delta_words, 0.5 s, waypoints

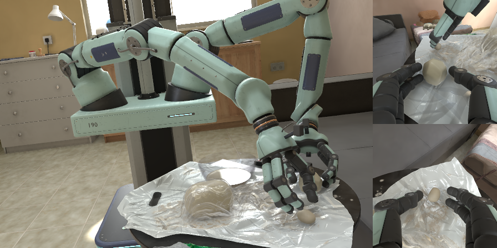R 221 398 772, 27 83 -49, -75 -14 -65, 54, tips 0 -39 176, 15 37 178, -15 37 178. L 289 415 923, -26 42 -87, -96 0 29, 61, tips 0 44 177, 15 -39 178, -15 -39 178. Camera 950, -3 24 97, 99 12 0

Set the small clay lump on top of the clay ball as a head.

R right 6 down 26 near 11 tipnear 1 close 9t500506499i500495499m500495499 L left 2 down 2 near 6 tipaway 0 close 24t500489498i500508499m500508499
